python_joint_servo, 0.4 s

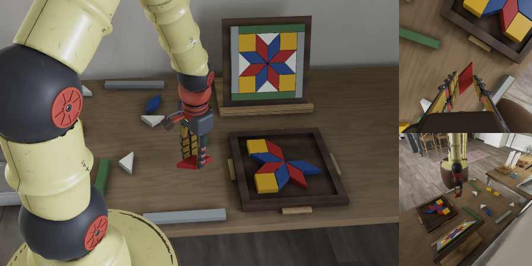R joints 31 6 42 107 1 26 25, 402 -224 81, 0 1 -100, -85 -53 0, 38. Torso joints 237. Base. Camera -317 -177 870, 72 -6 -70, -8 -100 0
arm.servo_j([0.549, 0.097, 0.726, 1.862, 0.016, 0.458, 0.444])
arm.gripper.move(0.038)
torso.move(0.237)
base.move(0.000, 0.000, 0.000)

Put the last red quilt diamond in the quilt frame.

arm.servo_j([0.704, 0.217, 0.673, 1.706, 0.007, 0.546, 0.233])
arm.gripper.move(0.032)
